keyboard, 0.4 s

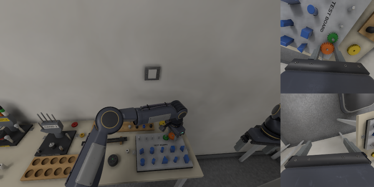R 494 506 257, 0 100 0, -99 0 10, 110. L 191 606 391, 8 100 4, -43 0 90, 46. Base. Camera 658, 0 60 80, 100 0 0

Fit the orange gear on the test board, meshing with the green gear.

L> f9 x10
